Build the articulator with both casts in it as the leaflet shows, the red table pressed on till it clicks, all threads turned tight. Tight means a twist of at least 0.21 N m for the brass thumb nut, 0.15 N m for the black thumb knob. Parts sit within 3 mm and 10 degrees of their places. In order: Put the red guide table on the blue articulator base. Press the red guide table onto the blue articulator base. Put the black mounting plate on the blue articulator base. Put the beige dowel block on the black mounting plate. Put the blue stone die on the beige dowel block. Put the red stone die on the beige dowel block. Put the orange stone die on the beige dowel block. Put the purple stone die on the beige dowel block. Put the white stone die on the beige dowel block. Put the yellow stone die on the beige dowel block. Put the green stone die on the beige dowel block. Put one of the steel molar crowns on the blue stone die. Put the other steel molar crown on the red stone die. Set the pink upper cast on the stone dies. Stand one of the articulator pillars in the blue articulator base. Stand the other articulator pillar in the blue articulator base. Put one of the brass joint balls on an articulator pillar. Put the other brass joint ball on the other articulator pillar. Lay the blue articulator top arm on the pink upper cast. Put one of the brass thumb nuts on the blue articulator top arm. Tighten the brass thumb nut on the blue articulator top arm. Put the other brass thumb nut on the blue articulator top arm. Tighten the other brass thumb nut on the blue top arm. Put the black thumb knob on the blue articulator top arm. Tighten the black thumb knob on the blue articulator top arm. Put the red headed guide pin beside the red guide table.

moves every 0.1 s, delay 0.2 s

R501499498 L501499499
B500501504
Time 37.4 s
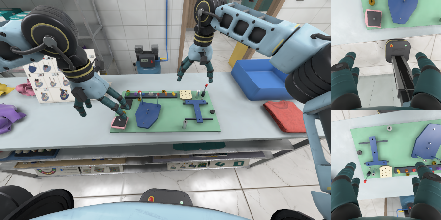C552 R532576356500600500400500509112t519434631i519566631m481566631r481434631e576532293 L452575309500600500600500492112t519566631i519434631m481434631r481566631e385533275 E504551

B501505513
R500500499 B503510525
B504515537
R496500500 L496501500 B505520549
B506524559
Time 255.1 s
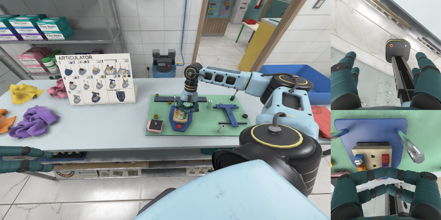C550 R529624349495597474598499479000t519494608i519506608m481506608r481494608e592561317 L414575264500600500584500554112t519566631i519434631m481434631r481566631e381533196 E467550

Rm500499499r500501499
Ri500499499
Rt500503498i500495497m500496497r500505497
Rt500505497i500492495m500493495r500507495
Ri500493496
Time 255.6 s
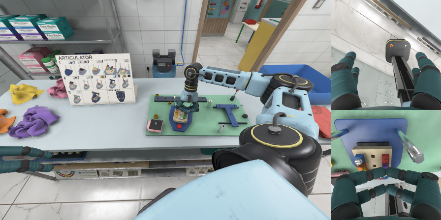C550 R529624349495597474598499479000t519493608i519507608m481507608r481494608e592561317 L414575264500600500584500554112t519566631i519434631m481434631r481566631e381533196 E467550

Rt500501500i500499500m500499499r500501499
Rt500499500i500501500m500501500r500499500
Rt500499500i500501500
hold
hold
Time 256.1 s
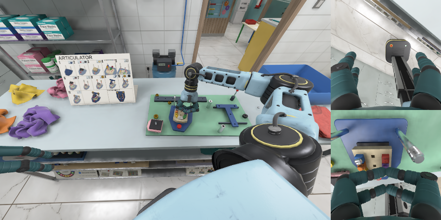C550 R529624349495597474598499479000t519493608i519507608m481507608r481493608e592561317 L414575264500600500584500554112t519566631i519434631m481434631r481566631e381533196 E467550

Rt500502499i500497498m500497498r500503498
Rt500504497i500494496m500494496r500506495
Rt500505497i500493495m500493495r500507495
Rt500502499i500497498m500496498r500504498
Rt500500501i500501500m500501500r500500501
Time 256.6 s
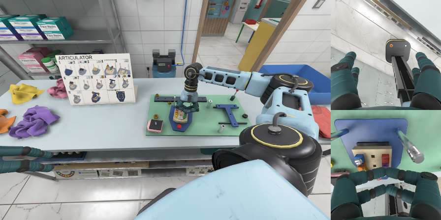C550 R529624349495597474598499479000t519494607i519506607m481506607r481494607e592561317 L414575264500600500584500554112t519566631i519434631m481434631r481566631e381533196 E467550

Rt500499500r500499500
Rt500499500i500501500
hold
Rt500502499i500497498m500497498r500503498
Rt500504497i500494496m500494496r500506496
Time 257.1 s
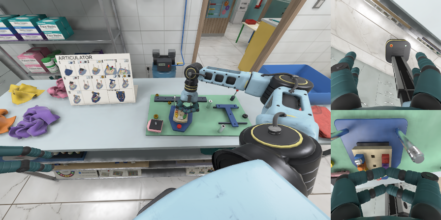C550 R529624349495597474598499479000t519493608i519508608m481507608r481493608e592561317 L414575264500600500584500554112t519566631i519434631m481434631r481566631e381533196 E467550

Rt500505496i500493495m500493495r500507495
Rt500502499i500497498m500496498r500504498
Rt500499501i500501501m500501501r500499501
hold
Rr500499500
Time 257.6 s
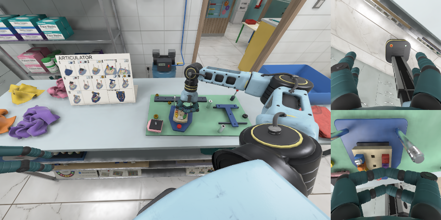C550 R529624349495597474598499479000t519494608i519506607m481506607r481494608e592561317 L414575264500600500584500554112t519566631i519434631m481434631r481566631e381533196 E467550

hold
Rt500502499i500498498m500498498r500503498
Rt500504497i500495496m500494496r500506496
Rt500505497i500493495m500493495r500507495
Rt500502499i500496498m500496498r500504498
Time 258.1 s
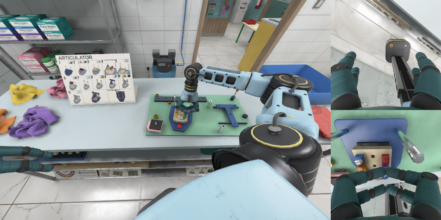C550 R529624349495597474598499479000t519494608i519507607m481507607r481494608e592561317 L414575264500600500584500554112t519566631i519434631m481434631r481566631e381533196 E467550

Rt500499500i500501501m500501500r500499500
Rt500499500
Rt500499500m500501500
hold
Rt500502499i500498498m500498498r500502498
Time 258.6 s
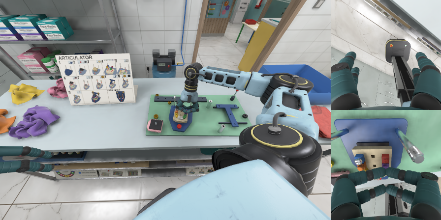C550 R529624349495597474598499479000t519493608i519507608m481507608r481493608e592561317 L414575264500600500584500554112t519566631i519434631m481434631r481566631e381533196 E467550

Rt500504497i500495496m500494496r500506496
Rt500505497i500493495m500493495r500507495
Rt500502499i500496498m500497498r500504498
Rt500499501i500501501m500501501r500499501
hold
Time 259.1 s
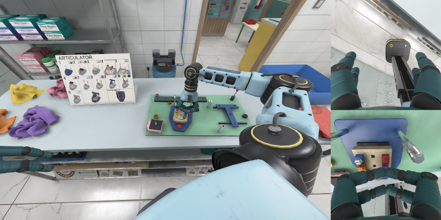C550 R529624349495597474598499479000t519494607i519506607m481506607r481494607e592561317 L414575264500600500584500554112t519566631i519434631m481434631r481566631e381533196 E467550

hold
hold
Rt500501499i500498499m500498499r500502499
Rt500504497i500495496m500495496r500505496
Rt500505497i500493495m500493495r500507495
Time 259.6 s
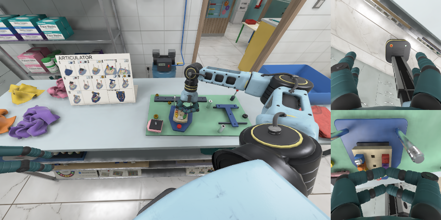C550 R529624349495597474598499479000t519493608i519507608m481507608r481493608e592561317 L414575264500600500584500554112t519566631i519434631m481434631r481566631e381533196 E467550

Rt500503498i500496497m500496497r500504497
Rt500499501i500501501m500501501r500499501
hold
Rr500499500
hold
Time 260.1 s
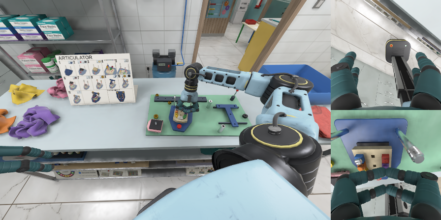C550 R529624349495597474598499479000t519493608i519507608m481507608r481493608e592561317 L414575264500600500584500554112t519566631i519434631m481434631r481566631e381533196 E467550

Rt500502498i500497498m500497498r500503498
R500494499t500504496i500494495m500494495r500506495
R500486499t500505496i500493495m500493495r500507495
R500475499t500502499i500497498m500497498r500503498
R501466499t500499501i500501501m500501501r500499501
R509465500499495500500
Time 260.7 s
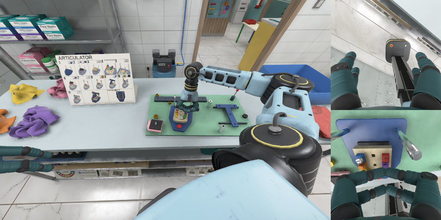C550 R529621349495597474598499479000t519494607i519506606m481506607r481494607e592560316 L414575264500600500584500554112t519566631i519434631m481434631r481566631e381533196 E467550

R521470502498489500500m500501500
R537479505496480500500
R552486507494472500500t500502499i500498498m500498498r500503498
R562491509493466499500t500504497i500495496m500494496r500506496
R566492509493464499500i500493495m500493495r500507495
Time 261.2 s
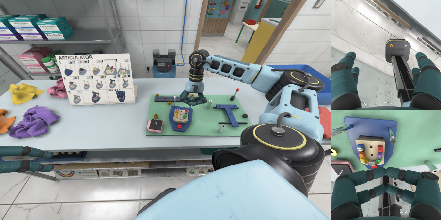C550 R538609351499596472600500494000t519493608i519507608m481507608r481493608e596556314 L414575264500600500584500554112t519566631i519434631m481434631r481566631e381533196 E467550

R567492510493463498500t500502499i500497498m500497498r500503498
R568492509494463497500t500499501i500501501m500501501r500499501
R568492509494462496500
R568492509494462495500t500499500r500499500
R568492508495462494500
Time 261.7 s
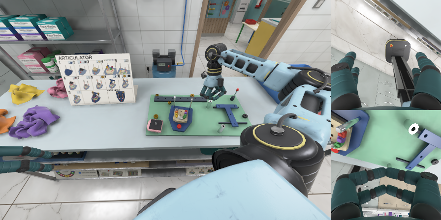C550 R566606355517593467589501546000t519494608i519507607m481507607r481494608e600553309 L414575264500600500584500554112t519566631i519434631m481434631r481566631e381533196 E467550

R568492508496463494500t500502499i500498498m500497498r500502498
R565492507496464494500t500504497i500494496m500494495r500506495
R560493507497467494500t500505497i500493495m500493495r500507495
R546498505498474494500t500502499i500497498m500498498r500503498
R530504503499483496500t500499501i500501501m500501501r500499501
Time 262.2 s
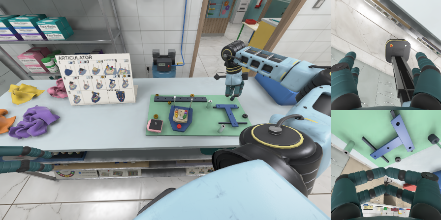C550 R595602358539589475552501585000t519494607i519506607m481506607r481494607e605548301 L414575264500600500584500554112t519566631i519434631m481434631r481566631e381533196 E467550

R515506501500491497500i500502501m500502501
hold
hold
R500500499500499500500t500502498i500497498m500497498r500503498
Rt500504497i500494496m500494496r500506496
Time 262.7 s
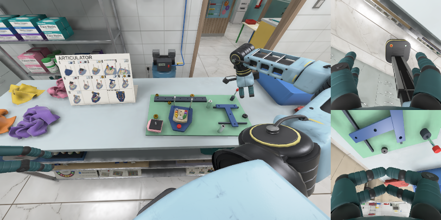C550 R606604360547587483534500594000t519493608i519508608m481508608r481493608e607545298 L414575264500600500584500554112t519566631i519434631m481434631r481566631e381533196 E467550

Rt500504497i500493495m500493495r500507495
R500499499t500501499i500497498m500497498r500503498
R502498499501500502500t500499500i500501500m500500499r500499500e502502497
R508497500504500508500t500492502i500508502m500508502r500492502e505499491
R517496501506500517500t500486503i500517504m500518504r500481504
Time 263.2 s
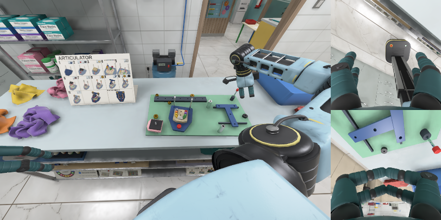C550 R606604360547587483534500594000t519494607i519506607m481507607r481494607e607546298 L414575264500600500584500554112t519566631i519434631m481434631r481566631e381533196 E467550

R528494502509500529500t500482503i500520504m500522504r500478504
R533492502512500534500t500485501m500517502r500483502
R531491503512500532500t500491501i500509501m500509501
R523493502510500523500t500496500m500503500r500497500
R512496501506500513500i500501500m500501500
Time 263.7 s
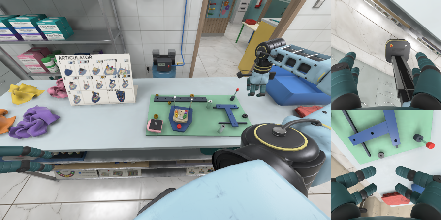C550 R616602362511599495534501594036t519474610i519526611m481526611r481473611e611543288 L414575264500600500584500554112t519566631i519434631m481434631r481566631e381534196 E467550

Rr500499500
R501498499
hold
Rt500499500
Rt500500501m500500501r500501500
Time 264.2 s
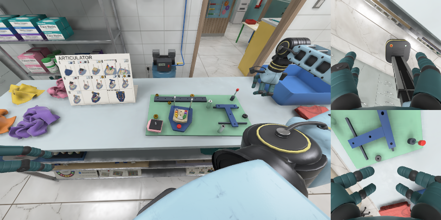C550 R619601362500600500534500594037t519474611i519527611m481526611r481473611e612543286 L414575264500600500584500554112t519566631i519434631m481434631r481566631e381533196 E467550

Rt500497505i500503505m500503505r500497505
Rt500486514i500514514m500514514r500486514
Rt500473518i500528519m500529519r500471519
Rt500469515i500533516m500533516r500467516
Rt500475507i500528508m500528508r500472508
